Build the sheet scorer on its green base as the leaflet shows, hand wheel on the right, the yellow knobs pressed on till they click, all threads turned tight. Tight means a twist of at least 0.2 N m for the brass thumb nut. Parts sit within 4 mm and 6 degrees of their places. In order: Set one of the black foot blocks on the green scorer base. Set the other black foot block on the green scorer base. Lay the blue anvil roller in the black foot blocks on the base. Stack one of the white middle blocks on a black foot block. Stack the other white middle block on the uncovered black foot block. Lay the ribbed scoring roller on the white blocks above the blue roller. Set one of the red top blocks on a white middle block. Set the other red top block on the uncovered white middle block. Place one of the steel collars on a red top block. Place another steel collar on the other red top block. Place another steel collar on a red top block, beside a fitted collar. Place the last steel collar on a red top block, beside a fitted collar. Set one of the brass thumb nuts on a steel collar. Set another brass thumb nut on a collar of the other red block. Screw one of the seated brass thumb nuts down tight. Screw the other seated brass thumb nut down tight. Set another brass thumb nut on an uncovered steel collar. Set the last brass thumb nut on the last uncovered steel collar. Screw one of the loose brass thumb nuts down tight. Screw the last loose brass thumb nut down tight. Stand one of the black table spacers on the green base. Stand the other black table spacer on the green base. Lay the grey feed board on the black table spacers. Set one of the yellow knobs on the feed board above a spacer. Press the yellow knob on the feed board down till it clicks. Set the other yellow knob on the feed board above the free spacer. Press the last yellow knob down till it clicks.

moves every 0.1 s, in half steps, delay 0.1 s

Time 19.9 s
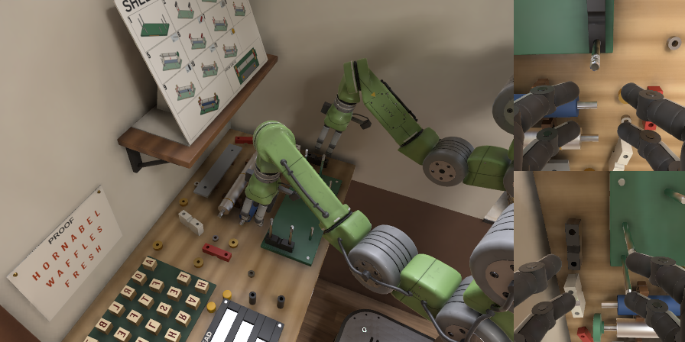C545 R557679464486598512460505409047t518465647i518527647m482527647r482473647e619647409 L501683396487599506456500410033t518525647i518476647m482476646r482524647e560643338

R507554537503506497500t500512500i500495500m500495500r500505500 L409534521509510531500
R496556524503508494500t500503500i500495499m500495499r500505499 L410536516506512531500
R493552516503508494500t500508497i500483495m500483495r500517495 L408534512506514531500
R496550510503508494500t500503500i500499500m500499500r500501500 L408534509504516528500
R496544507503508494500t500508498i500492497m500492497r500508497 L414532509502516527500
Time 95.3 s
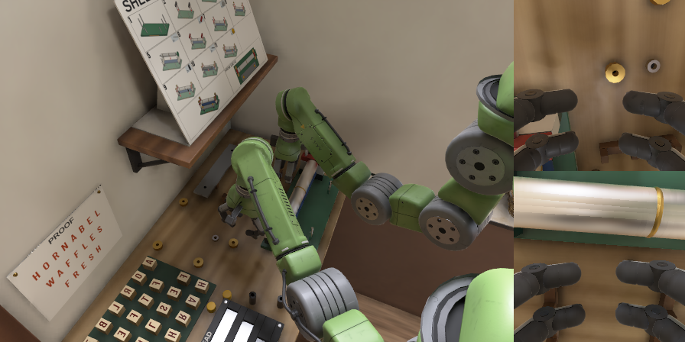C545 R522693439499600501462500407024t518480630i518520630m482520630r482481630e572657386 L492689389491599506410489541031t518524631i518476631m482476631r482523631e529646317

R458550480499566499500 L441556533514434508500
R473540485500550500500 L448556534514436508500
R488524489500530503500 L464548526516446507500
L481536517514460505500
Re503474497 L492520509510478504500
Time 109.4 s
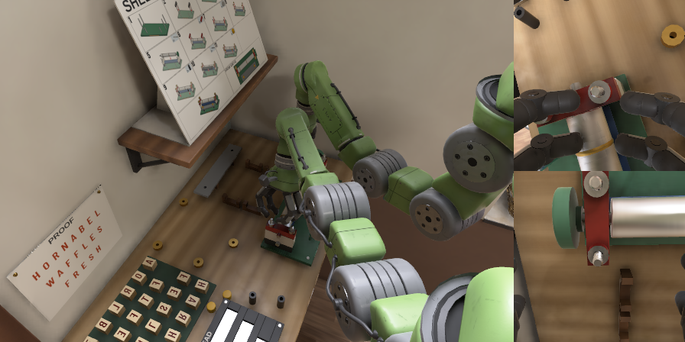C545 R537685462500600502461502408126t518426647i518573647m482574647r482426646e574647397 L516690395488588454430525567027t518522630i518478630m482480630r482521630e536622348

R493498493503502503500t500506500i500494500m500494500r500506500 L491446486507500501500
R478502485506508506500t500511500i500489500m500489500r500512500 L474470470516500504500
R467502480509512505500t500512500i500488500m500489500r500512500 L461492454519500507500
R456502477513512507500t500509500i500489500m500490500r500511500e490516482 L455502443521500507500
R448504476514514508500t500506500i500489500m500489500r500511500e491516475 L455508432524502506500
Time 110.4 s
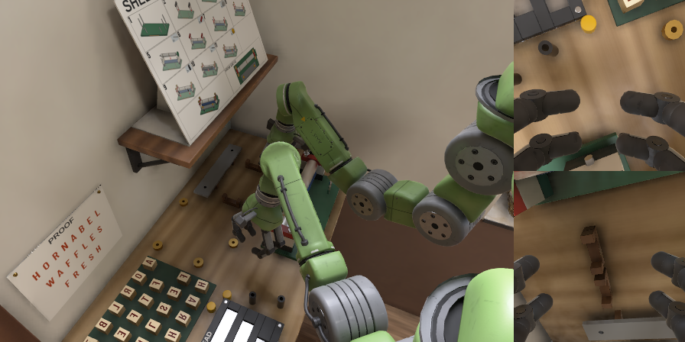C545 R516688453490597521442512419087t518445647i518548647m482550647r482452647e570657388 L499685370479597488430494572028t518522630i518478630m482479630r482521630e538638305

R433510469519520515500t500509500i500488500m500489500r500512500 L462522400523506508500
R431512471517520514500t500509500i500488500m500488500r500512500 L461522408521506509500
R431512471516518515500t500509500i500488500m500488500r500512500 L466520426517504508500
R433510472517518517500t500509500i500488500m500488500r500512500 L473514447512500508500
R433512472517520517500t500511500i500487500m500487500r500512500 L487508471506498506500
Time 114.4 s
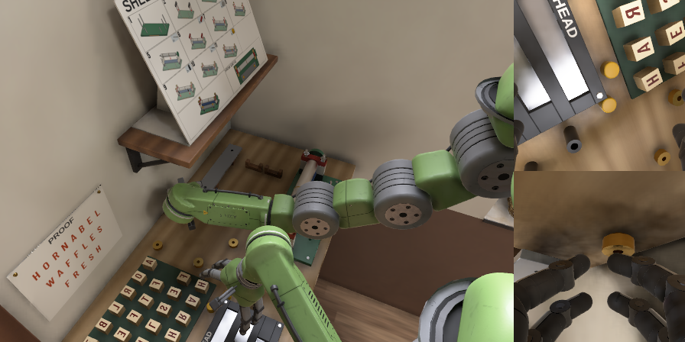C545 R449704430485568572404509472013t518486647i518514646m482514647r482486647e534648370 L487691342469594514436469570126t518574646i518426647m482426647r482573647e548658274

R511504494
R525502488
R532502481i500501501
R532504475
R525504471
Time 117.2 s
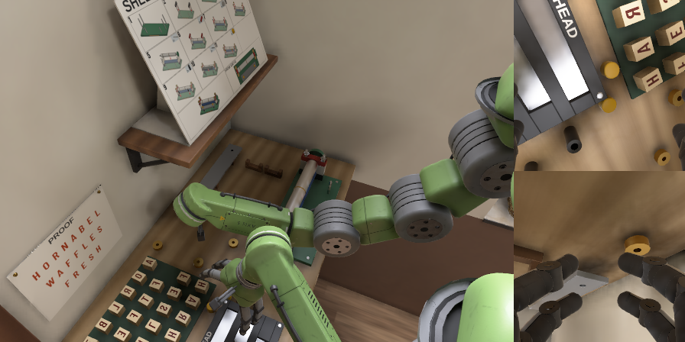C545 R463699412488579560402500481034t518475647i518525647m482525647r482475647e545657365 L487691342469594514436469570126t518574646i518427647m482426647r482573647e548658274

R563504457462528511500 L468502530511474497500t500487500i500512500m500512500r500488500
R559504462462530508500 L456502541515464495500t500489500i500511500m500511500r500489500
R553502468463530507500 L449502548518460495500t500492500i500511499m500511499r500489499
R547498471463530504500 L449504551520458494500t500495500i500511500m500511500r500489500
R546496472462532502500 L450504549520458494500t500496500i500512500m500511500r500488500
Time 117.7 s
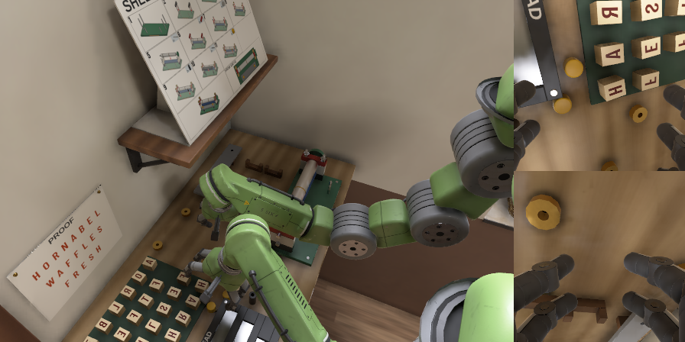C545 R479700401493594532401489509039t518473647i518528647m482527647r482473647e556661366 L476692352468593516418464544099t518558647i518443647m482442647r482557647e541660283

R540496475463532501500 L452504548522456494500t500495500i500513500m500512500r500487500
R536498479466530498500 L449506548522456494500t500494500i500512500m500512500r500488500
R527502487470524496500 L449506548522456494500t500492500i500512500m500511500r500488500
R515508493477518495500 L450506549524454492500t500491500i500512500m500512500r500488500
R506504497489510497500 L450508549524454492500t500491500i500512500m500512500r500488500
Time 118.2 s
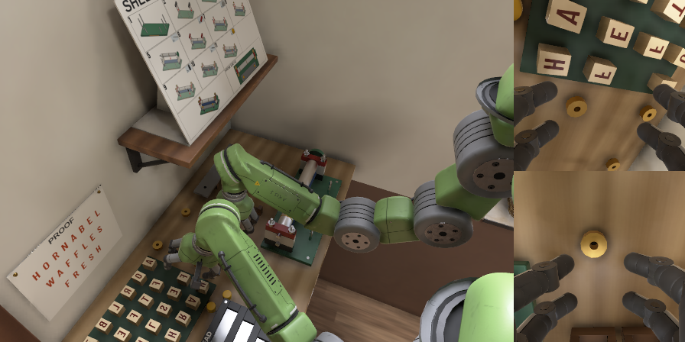C545 R488700396498600503407497536039t518473647i518528647m482527647r482473647e559661370 L461694365466592521406466499073t518549647i518460647m482459647r482540647e531660295

R503502497496504499500 L449508548524456492500t500491500i500512500m500512500r500488500
L449508545521458492500t500491500i500506500m500511500r500494500
L449508545521458492500t500488500i500505500m500505500r500495500
L450510546522458494500t500488500i500504500m500505500r500496500
L452510548522460494500i500501500m500501500r500499500
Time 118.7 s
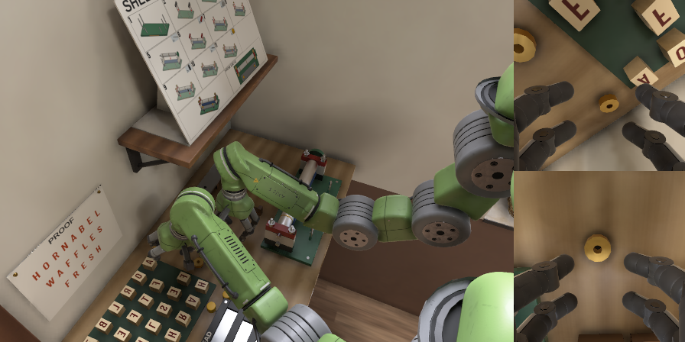C545 R488701395500600500408500539039t518473647i518528647m482527647r482473647e558660372 L446697379464590525414477455046t518534647i518472647m482473647r482528647e520657306

L454510545520464494500t500497499i500508498m500509498r500492498
L458512538517466494500t500498500i500501500m500501500r500499500
L468512528513472495500t500497499i500503499m500504499r500497499
L479512519511480497500t500492499i500508498m500508498r500492498
L492508509t500498501i500499501m500498501r500501501
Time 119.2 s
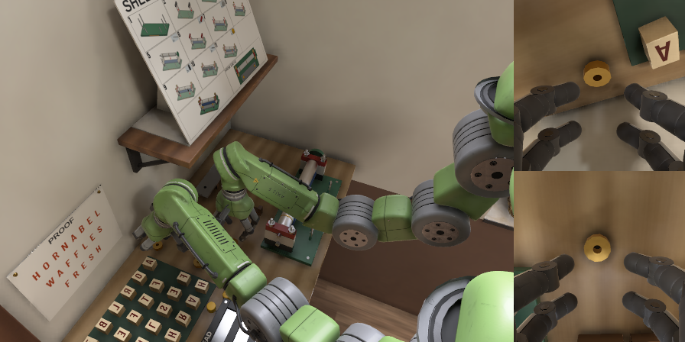C545 R488701395500600500408500539039t518473647i518528647m482527647r482473647e559660371 L434700389461588526431491428033t518526646i518477646m482478646r482523646e511651315

Lt500497500i500505499m500504499r500495499
L503496497500500500500t500502501i500495502m500494502r500505502
Li500496501m500496501r500504501
L501498499
hold
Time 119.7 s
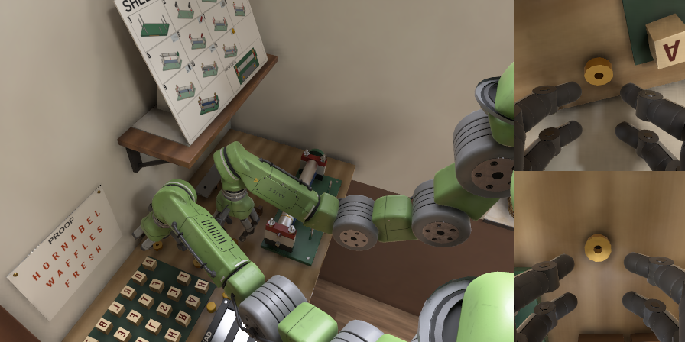C545 R488701395500600500408500539039t518473647i518528647m482527647r482473647e559660372 L434701390461588526433492426031t518524647i518477647m482477647r482523647e510651316

Lm500499500
L503498500
L503498503
hold
hold
hold
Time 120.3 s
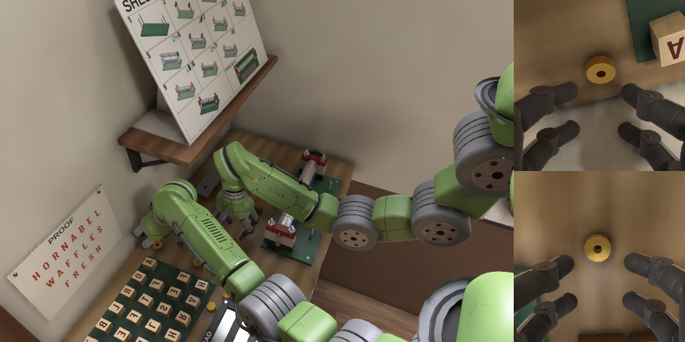C545 R488701395500600500408500539039t518473647i518528647m482527647r482473647e559660372 L434701390460588527433492426033t518524647i518476647m482476647r482524647e510650316

R503516497 L499508499496500493500
R503532497501500499500 L496518499493500485500
R501538499 L493524499491500480500
R503534500t500503500i500497500m500497500r500503500 L492524500491500480500
R503522500t500509500i500491500m500491500r500508500 L494518503492502482500
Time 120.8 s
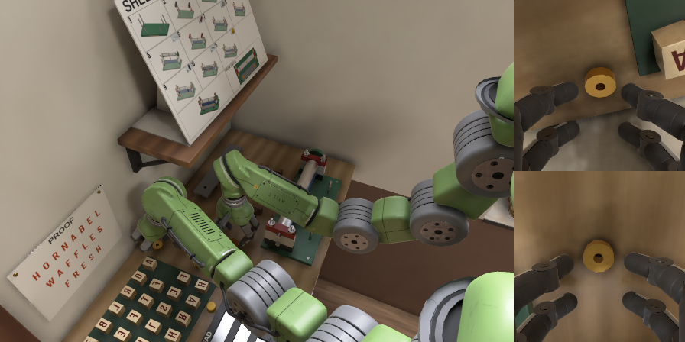C545 R488707395501600500408501539039t518473647i518528647m482527647r482473647e559663371 L432706390471593522432496426033t518524647i518476647m482475647r482524647e505645320

R501510499t500513500i500488500m500488500r500512500 L497512500494502486500t500497500i500503500m500504500r500497500e465436528
Rt500513500i500488500m500488500r500512500 L500506497496500490500t500491500i500509500m500509500r500491500e475448520
R503498497t500503499i500497499m500497499r500503499 L501504496497500494500t500488500i500512500m500513500r500488500
Rt500505497i500490496m500493497r500507497 Lt500497499i500505499m500505499r500496499
Rt500510495i500481492m500488494r500512494 Lt500496497i500510496m500507496r500493496
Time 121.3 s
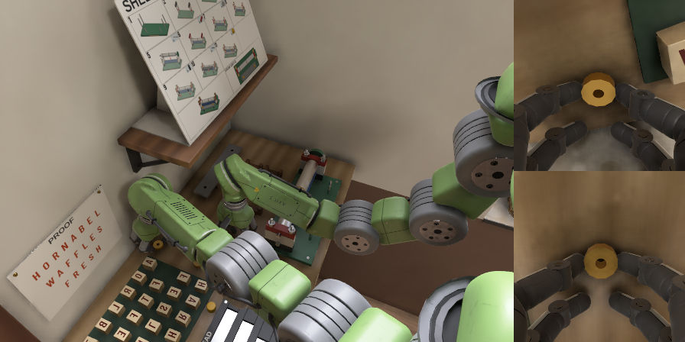C545 R489710395500600500408500539022t518482648i518521648m482516646r482484646e560664371 L432708391481597518431500427022t518518648i518479648m482484647r482516647e497632326

Rt500514494i500479491m500484493r500515493 Lt500491495i500518492m500512493r500488494
Rt500515494i500479492m500486494r500513494 Lt500487494i500519492m500514493r500485493
R501494499t500516494m500492497r500508497 Lt500486495i500519493m500512495r500488495
R501490499 Lt500486495i500519493
R501484499 L503496497
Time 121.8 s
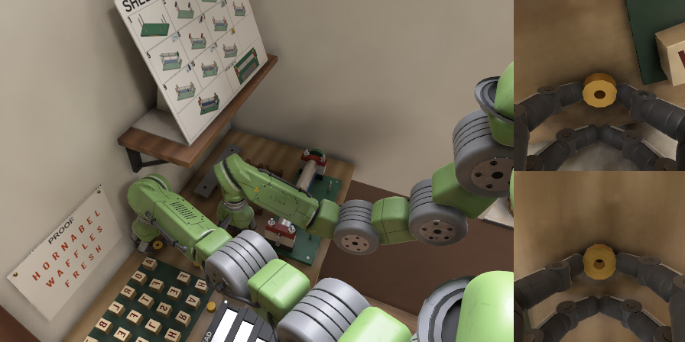C545 R489709395500600500408500539019t518483646i518519646m482505642r482494642e560664371 L431709391481597518432500427020t518518646i518482646m482494641r482506642e497632326

R501480499 L503492497t500488496i500516495m500504499r500496499
R501484499 L503482497t500493498i500510497m500498501r500502501
L504476496t500494498i500509498m500496502r500503502
L504482496
hold
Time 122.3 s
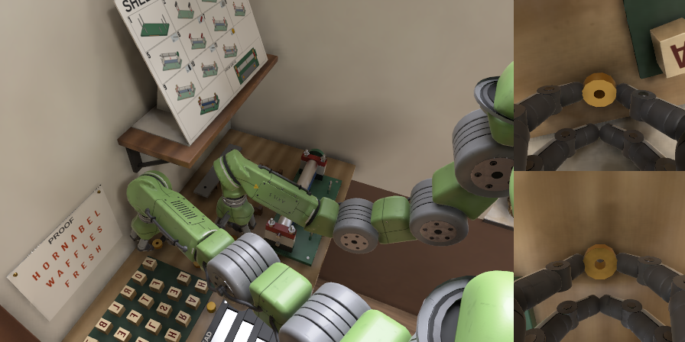C545 R488706395500600500408500539019t518483647i518519646m482506642r482494642e559663371 L432706391481597518431500427022t518518646i518481646m482492643r482508643e497632325

hold
hold
R513484521500488506500 L525490494509498503500e528552474
R524470542500478511500e519504515 L551482487517498502500e554596449
R532464553500470514500 L569478480518498504500i500511496m500502499r500499499
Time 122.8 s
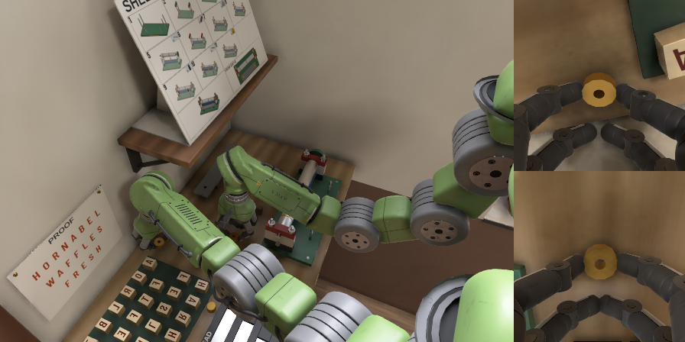C545 R490704399498600500406498534019t518483647i518519646m482506642r482494642e561663372 L435705390480596521432502427022t518518646i518481647m482491644r482509644e500637323

R543462563505460513500 L584470478518494504500t500491497i500513495m500504498r500497498
R554458571507450513500 L597468476516492501500t500490497i500516494m500505498r500495498
R563462571510446510500 L600466476510490498500t500488496i500517494m500506498r500494498
R567466569514444505500 L598464478506490497500t500487495i500519493m500507497r500493497
R569466566516446501500 L597462482500490494500t500486495i500520492m500508497r500493497
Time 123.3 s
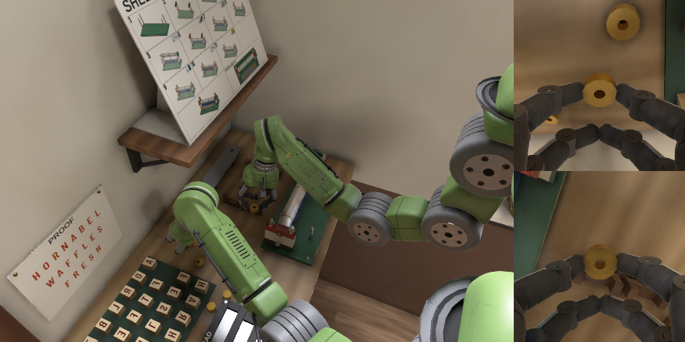C545 R503694417485599502401486491019t518483647i518519646m482506642r482494642e570663376 L459696385476591533437511423021t518518646i518482646m482494642r482507643e520658308

R572466563515450495500 L597460485494490492500
R574466562513452493500 L599456489493492490500m500507497
R574466559511454491500 L597456493491494492500
R576466559510456490500 L600458499490494493500
R576468559508458488500e517454517 L602462503490492493500e516490510
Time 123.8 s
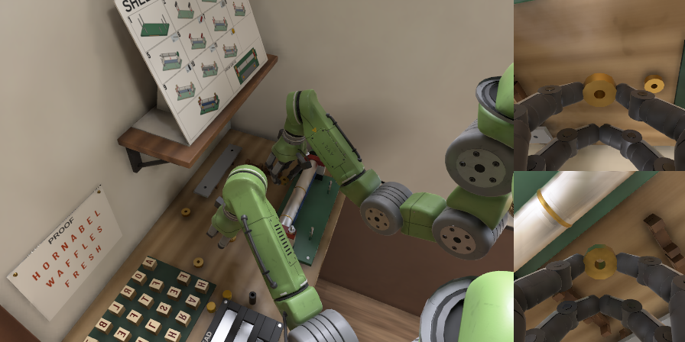C545 R522685435487599507416492446019t518483647i518519646m482506642r482494642e577657380 L485685383479594526444510418020t518518647i518482646m482495642r482506642e531659304

R576470559504460487500 L601466508489492495500
R576474556501460487500 L601470510487492496500
R578478555498460487500 L602478515489490497500
R573482551497462486500 L595484516492488500500
R557496538494468489500 L572494511494486500500i500518493m500506497r500494497
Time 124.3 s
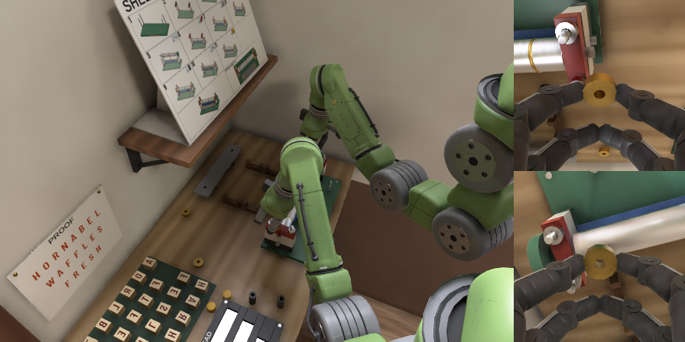C545 R544678452495600504442501419019t518483647i518519646m482506642r482494642e581645386 L513678387480597515451504413020t518518646i518482646m482495642r482506642e540654310

R537506522494476492500 L547502506497486500500t500492497i500512496m500500499r500499500
R517502508497488494500 L521504501t500494498i500508498m500496502r500503502
Re500486500 Lr500503501e503488500
Lm500498501
Li499509497
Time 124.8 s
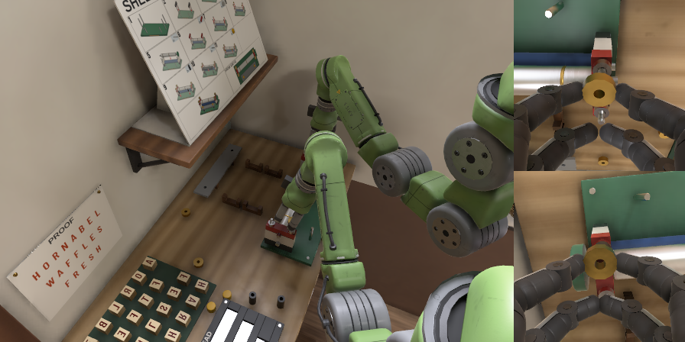C545 R550679457500600500454500411019t518483647i518519646m482506642r482494642e582639390 L521678389478597511458502409021t518518647i518481647m482491644r482509644e544652312

L501498499500500500500
hold
hold
hold
hold
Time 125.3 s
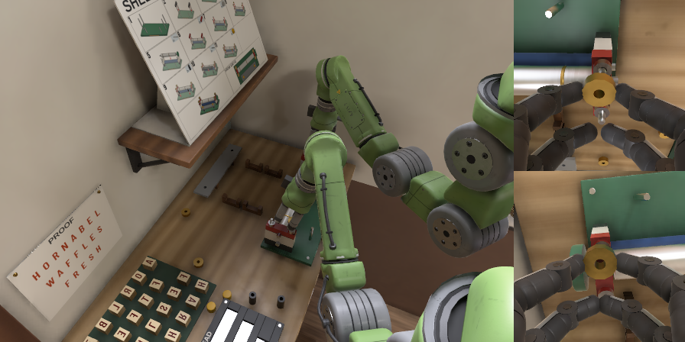C545 R550679457500600500454500411019t518483647i518519646m482506642r482494642e582638390 L521678389478597511458501409021t518518647i518481647m482491644r482509644e544651313

R500498494 L500498494
R498498496 L500498494
hold
R500498497 L500498497
hold
hold
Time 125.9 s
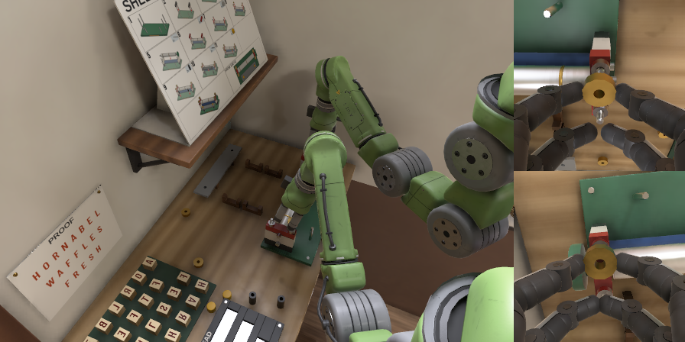C545 R550679457500600500454500411019t518483647i518519646m482506642r482494642e582638390 L521678388479597511458501409021t518518647i518481647m482491644r482509644e544651312

R501500496 L500500497
R501504496 L498504496501500499500
R500506497 L500506497
R500506497 L500506497
R500506497 L500506497
R501506496 L500508497
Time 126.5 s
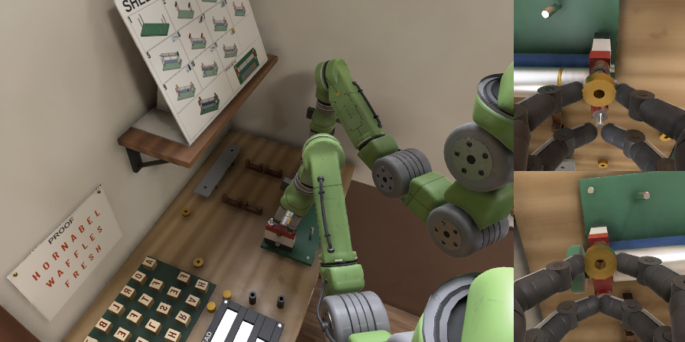C545 R550681457501600500454500411019t518483647i518519646m482506642r482494642e582639390 L521680388479597512458502409021t518518647i518481647m482491644r482509644e544652312

R501504499501500501500t500514494i500478491
L501500499500500500500
hold
R501498496 Li499510497
hold
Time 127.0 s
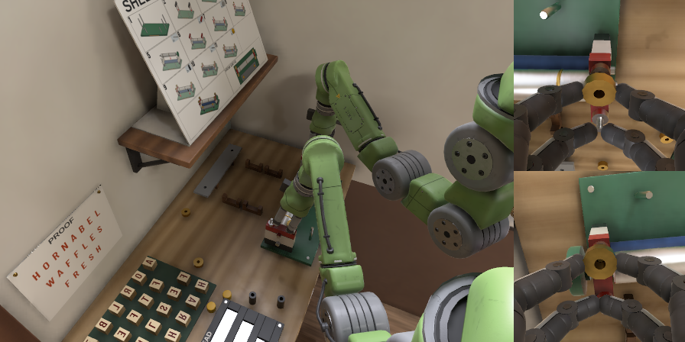C545 R550682457500600500454500411019t518483647i518519646m482506642r482494642e582641390 L521681388479597512458502409021t518518647i518481647m482491644r482509644e544653312

Li499510497
L501498496i499509497
Li499509497
R500504497 L500504497t501494498i499510497
R500508497t500509497i500485495m500495498r500505498 L500508497t500496499i499506498
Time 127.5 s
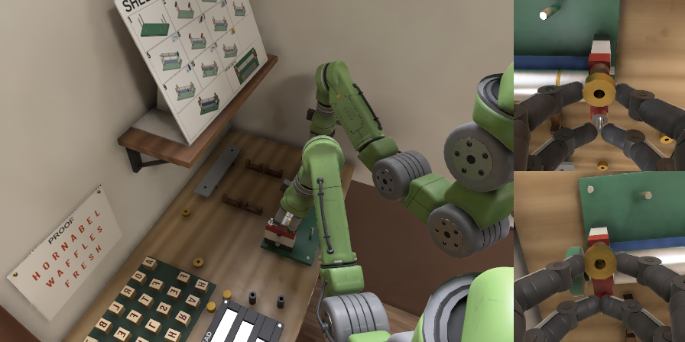C545 R550682457500600500454500411019t518483647i518519646m482506642r482494642e582641390 L521681388479597512458502409021t518518647i518481647m482491644r482509644e544653312

Rt500502499i500496499m500499499r500501499 L500506497t500499500i500502500
R500500497t500499500i500501500m500501500r500499500 Lt499501500i500499500m500499500r500501500
Rt500499500i500501500m500501500r500499500 Lt500502500i500498500m500498500r500502500
Rt500498500i500502500m500502500r500498500 Lm500497500r500503500
Rt500498500i500502500m500503500r500497500 Lt500503499i500498499m500497500r500503500
Rt500495500i500506500m500510502r500491502 Lt500504500i500496500m500492501r500508501
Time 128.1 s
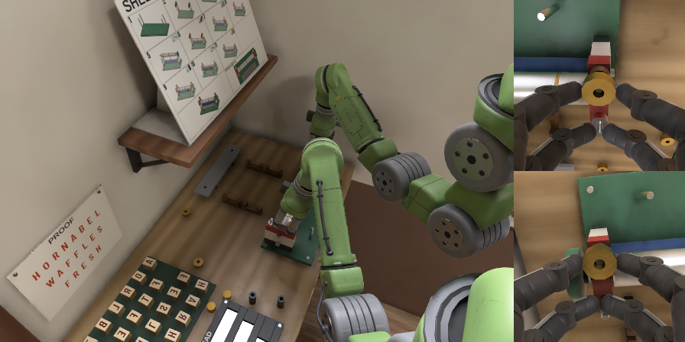C545 R550684457500600500454500411024t518481647i518521647m482507643r482492642e582642390 L521682388479597512458502409025t518520647i518479647m482490644r482511643e544654312

Ri500504500m500512503r500489503 Lt500503500i500497500m500490502r500509502
Rt500497500i500502500m500511503r500489503 Li500499500m500491502r500509502
Ri500499499m500508502r500492502 Lm500493502r500506502
Ri500498500
Rm500503501r500497501 Lr500502501
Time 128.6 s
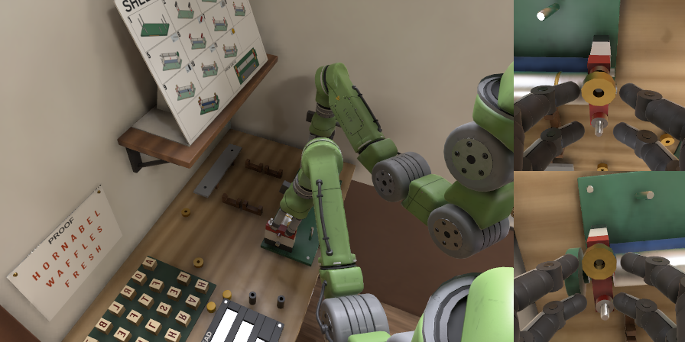C545 R550684457500600500454500411032t518476647i518525647m482520646r482480645e582642390 L521682388479597512458502409031t518523647i518476647m482479646r482521646e544654312

Rr500498501
hold
Lr500501500
R500496492500498500500m500501500 L501500499498500496500
R492496476500490500500 L501502499491498486500
R499498460500486500500 L501504499487498476500
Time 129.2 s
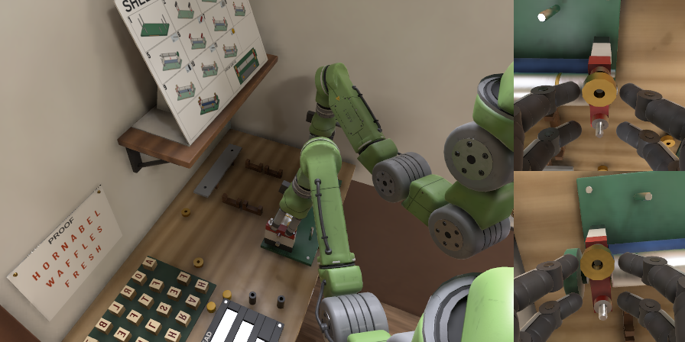C545 R550683456500600500456500410031t518476647i518523647m482523646r482477647e582641389 L521683388482598510459502409031t518523647i518476647m482477646r482523646e543654312

R543500452 L499504499485498472500
R574500463t500508498 L496502493487498476500
R568496510 L490498476493498487500
R535500544t500501500r500509498 L501498462
R472498556r500504499 L544500454
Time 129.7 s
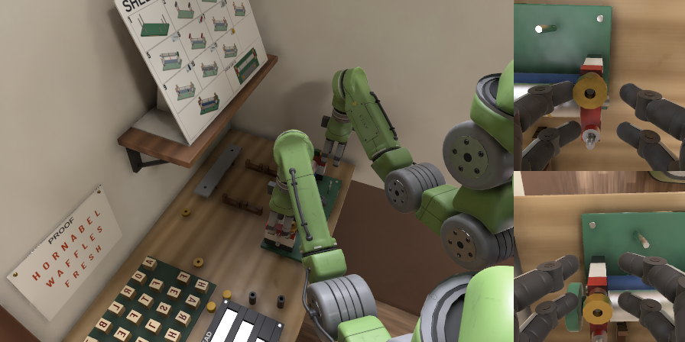C545 R561683453499600500460500408030t518477646i518523647m482524647r482475647e588642382 L520683386500600500461500408037t518523647i518470648m482477646r482523646e538647316

R429498537r500501500 L576502467i500510498
R432496487m500488498 L567502514
R468496444501500501500m500496499 L532502547i500502500m500511498
R532498437m500499500 L472498556m500504499
R573500459 L429498534i500499500m500501500
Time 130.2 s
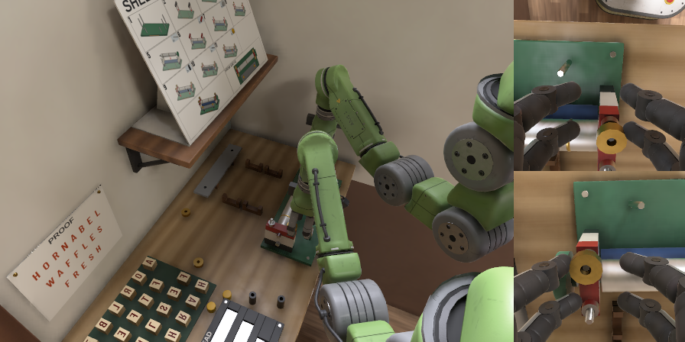C545 R551683452500600500461500408038t518470648i518524647m482523646r482477647e583642387 L531684388500600499461499408030t518524647i518477646m482477646r482533648e543648315

R565500513t500505499 L433496486r500488498
R529502547t500501500r500510498 L465496444r500495499
R469498556r500504499 L531500438r500499500
R430496536 L570502462
R435498487m500489498 L568502513
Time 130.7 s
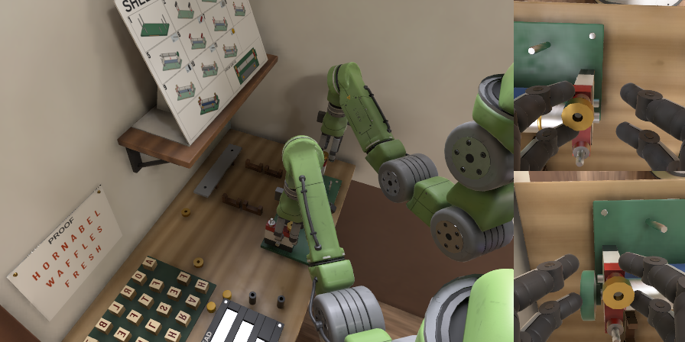C545 R556684458500600499461499408031t518477647i518524647m482529648r482477647e586641389 L525683382499600501461500408034t518524647i518474647m482468648r482523646e540649312

R469496446m500496499 L534502546m500510498
R532500437m500499500r500499500 L469498556m500504499
R573500459t500505498 L426496534m500501500
R567500511 L432498485r500487498
R531500546r500510498 L465498444r500495499
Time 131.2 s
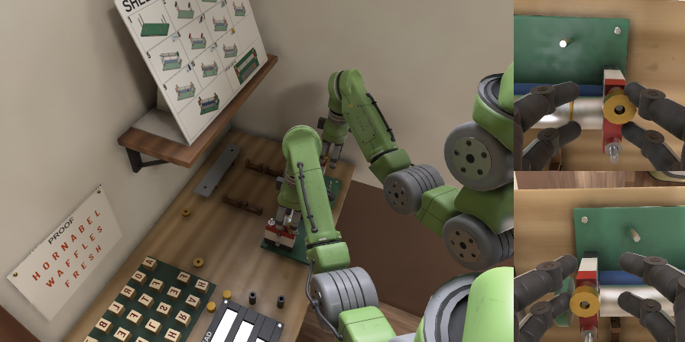C545 R559684450500600500461500408031t518476647i518524647m482523647r482471648e587643381 L523684390500600499461499408036t519528648i518476646m482477646r482526647e539647320

R466498556r500504499 L531500438r500499500
R427496536 L570500462
R435498487m500489498 L568502513i500505500
R472496446m500496499 L535502547i500502500m500511498
R534500438i500497499m500499500 L469498556m500504499
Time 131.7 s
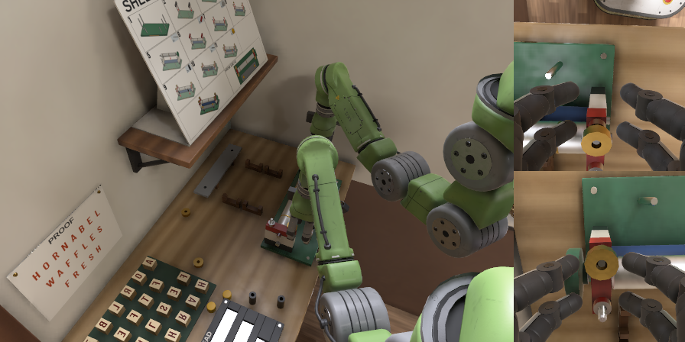C545 R550684455500600499461500408033t518476646i518525647m482523647r482477646e582642390 L532684385500600500461500408032t518524647i518476647m482475647r482524647e543649312

R571500457 L426496534
R565500510 L432498485r500487498
R529500547r500510499 L465496444m500499500r500495499
R467498557r500504500 L531500438r500499500
R427498536r500501500 L570502462
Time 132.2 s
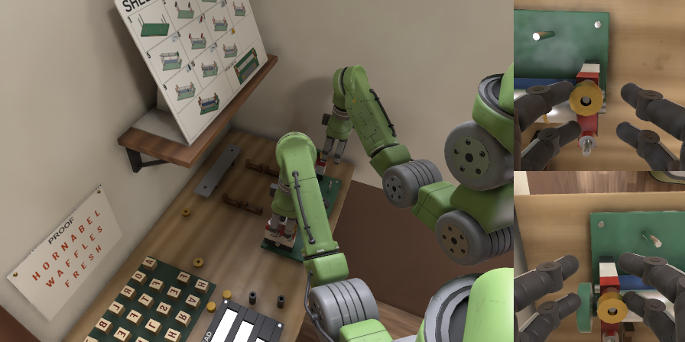C545 R560684456499600499461499408030t518477646i518523647m482532648r482477646e587643385 L522684384500600500461500408038t518524647i518470648m482477646r482523646e538648315

R435498487m500489498 L567502514m500502500
R472496446m500496499 L532502547m500511498
R532500437m500499499 L469496556m500504499
R571500457t501504500m500501500 L427496533r500494499
R567500511t501504500 L432496485r500487498
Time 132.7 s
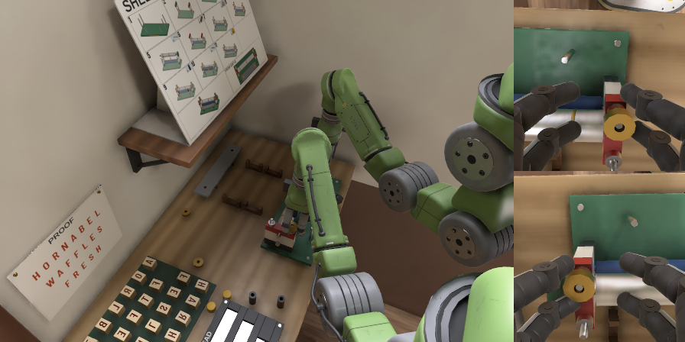C545 R555684450499600501461501408033t518475646i518524647m482523646r482469648e585643384 L527684391500600499461499408031t518524647i518476647m482477646r482531648e541648319

R532500547r500510498 L465498444r500495499
R467498557r500504499 L530500440r500499500
R427498536m500495499r500501500 L570500462
R433498486m500489498e476494502 L568502513r500501500
R469496446m500496499 L532502547m500510499
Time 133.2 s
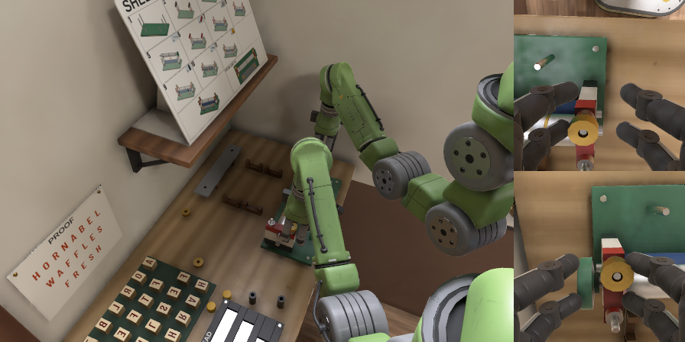C545 R552684458500600499461499408036t519477647i518529647m482525647r482477646e583642391 L530684382500600500461500408032t518524647i518476647m482471647r482523647e542650311

R532498437m500499500 L469496556m500504500
R573500459 L432496543m500501500
R567500511t499504499 L450498524r500487498
R532502547r500510498 L473496508r500495499
R466500559r500504499 Lt498490498e498462487
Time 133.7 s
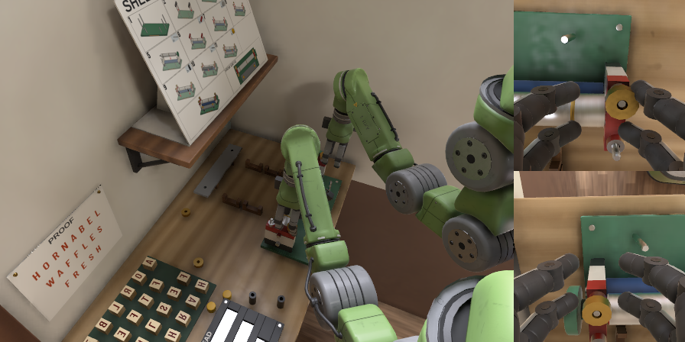C545 R562684452499600500461500408031t518477647i518524647m482523646r482475647e588643382 L524684392500600499461499408040t520532648i518477647m482477647r482524647e539647322

R428502550t500499500r500501500 Lt498488498r500501500e502460486
R447502530m500490499 Lt498487497r500501500
R479498510m500496499 Lt498485496e502460486
Ri500488498m500499500 Lt499482496e502460486
Ri500486498 Lt499481495e502460486
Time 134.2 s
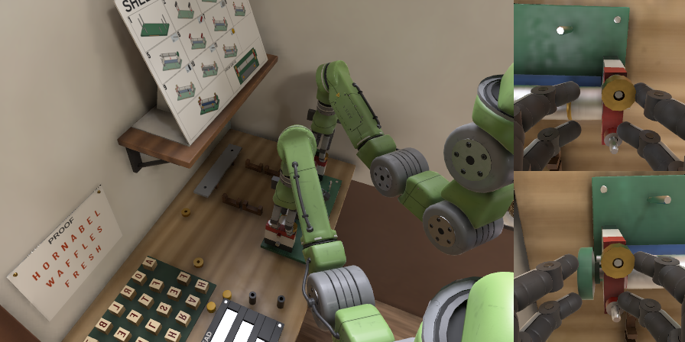C545 R551684460500600499461499408041t518476647i518533648m482523646r482476647e582641393 L522685392500600499461499408039t518532648i518477647m482477646r482524646e538647322

Ri500485497 L504496504t500480495
Ri500483497 Lt500479494
R500500494i500482496 L500496497t500478494
R486500465i500481496 L487496468t500477494
R492500442i500482495 L493496444t500479494
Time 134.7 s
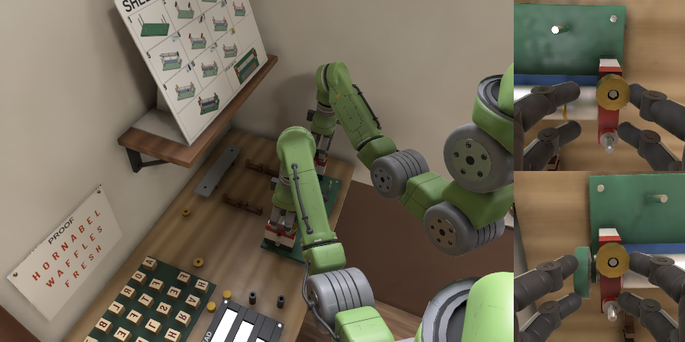C545 R550684458500600500460500408034t518476647i518526647m482523647r482476647e582641392 L521685390500600499460499408032t518525647i518477647m482477646r482524646e538648321

R537498438i500492498 L538498440
R573496456t500503499i500505501 L574498457t500498499
R568496504t500504499i500509503 L567496505t501512504
R532498545t500501500i500509503r500507499 L531500546t501515505m500507499
R467500560r500503499 L466500562
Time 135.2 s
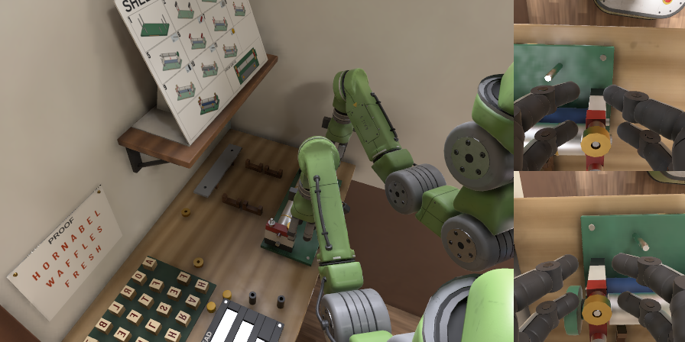C545 R562684452499600500461500408027t518476646i518520646m482523647r482475647e588643382 L533684384499600500460500408021t518514644i518476647m482475647r482524646e543650312

R425502541i500503500 L422502541t500506502m500501500
R428502492m500490498 L425502492r500489499
R463500446 L462502444
R530498434i500496499m500499500 L530498434t499498499r500498500
R575494453i500499500 L575496453
